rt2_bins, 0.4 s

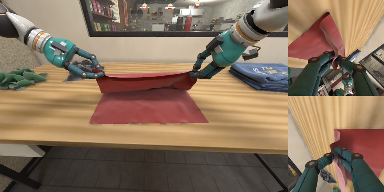R 531 -185 930, 59 19 -79, -81 9 -58, 0, tips 0 -6 145, 12 1 146, -12 3 147. L 540 167 927, 23 -74 -64, 74 -29 60, 0, tips 0 6 146, 12 -5 148, -12 -5 148. Base. Head 0 35. Camera 196 0 1060, 82 0 -57, 0 -100 0

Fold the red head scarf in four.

0 105 127 114 126 122 129 255 128 128 128 128 128 128 128 128 128 105 126 115 139 109 101 255 128 128 128 128 128 128 128 128 128 128 128 128 128 128
